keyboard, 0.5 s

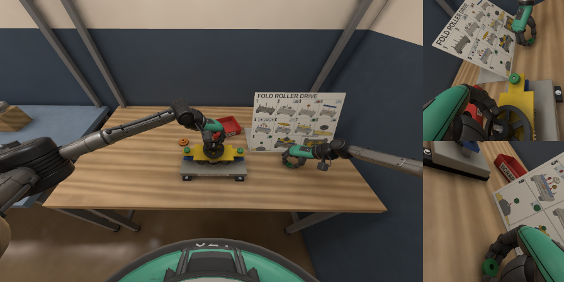R 381 589 371, 1 100 -2, -71 2 71, 20, tips 15 29 124, 23 64 125, 6 64 125, -10 43 56, -22 42 51. L 10 440 376, 0 100 0, -82 0 -57, 39, tips 15 -20 124, 24 -74 125, 7 -74 125, -10 -40 66, -21 -39 60. Base. Head 0 47. Camera 605, 0 75 66, 100 0 0

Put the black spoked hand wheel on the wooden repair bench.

R> x15 L> f9 x1 thumb 0 -3 0 index 0 3 0 middle 0 2 0
